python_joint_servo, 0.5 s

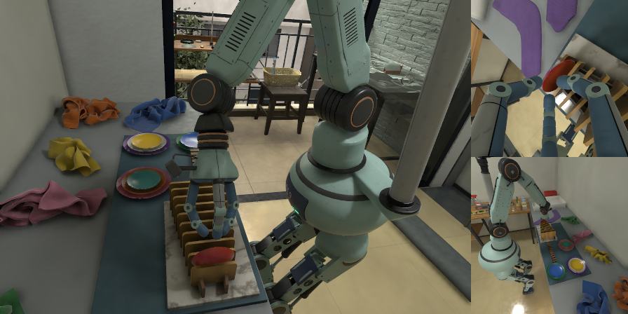R joints -17 13 126 61 36 53, 352 254 144, 4 58 -81, 2 -81 -58, 24, tips 0 -20 147, 18 10 147, -17 10 147. Torso joints 243. Base. Camera 440 627 548, -24 -81 -53, -97 23 9
arm.servo_j([-0.290, 0.223, 2.198, 1.069, 0.622, 0.933])
arm.gripper.move(0.024)
arm.move_thumb(0.000, -0.020, 0.147)
arm.move_index(0.018, 0.010, 0.147)
arm.move_middle(-0.017, 0.010, 0.147)
torso.move(0.243)
base.move(0.000, 0.000, 0.000)

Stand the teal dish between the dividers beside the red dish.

arm.servo_j([-0.214, 0.220, 2.181, 0.993, 0.660, 0.952])
arm.gripper.move(0.025)
